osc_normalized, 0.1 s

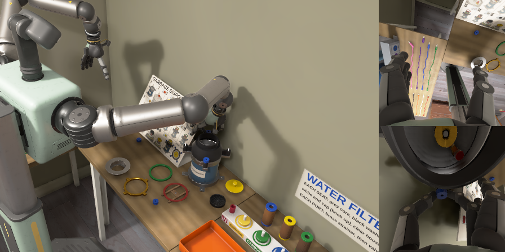R 660 -319 198, 12 30 -95, -69 72 14, 17, tips 0 -18 144, 23 77 145, 0 17 146, -23 78 145. L 477 236 348, 0 0 -100, 0 -100 0, 126, tips 0 76 145, 23 -74 147, 0 -74 147, -23 -74 147. Base. Camera -437 -1033 1201, 64 48 -60, 64 -76 7

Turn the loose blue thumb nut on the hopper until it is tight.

[0.000, 0.000, 0.000, 0.001, 0.000, 0.089, 0.95, 0.000, -0.053, 0.019, 0.000, 0.000, 0.000, 0.000, 0.078, 0.038, 0.000, 0.000, 0.000, 0.000, 0.000, 0.000, 0.000, 0.000, 0.000, -1.00, 0.000, 0.000, 0.000, 0.000, 0.000, 0.000, 0.000, 0.000, 0.000, 0.000, 0.000, 0.000, 0.000, 0.000, 0.000]
